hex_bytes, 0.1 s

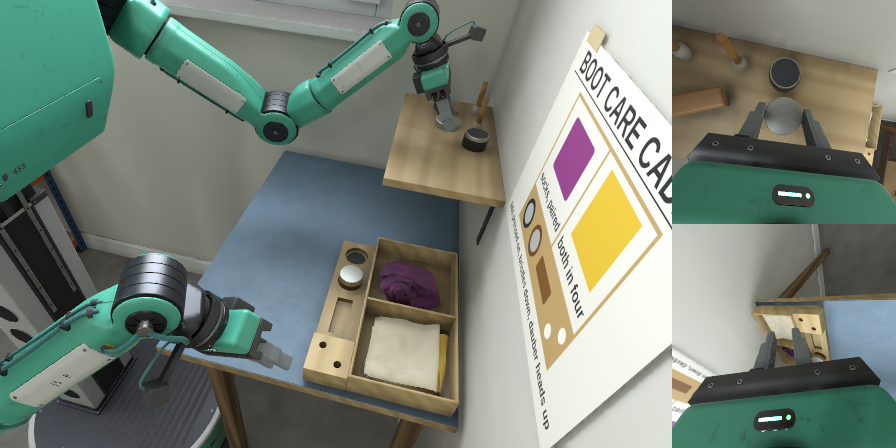R -51 527 293, 62 78 9, -75 56 35, 24. L 268 374 776, 47 87 -11, -22 0 -97, 54. Base. Camera 731, 5 66 75, 100 -7 0

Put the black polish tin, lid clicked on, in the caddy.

800800800800800800C9387D7EF837800800800996800800800
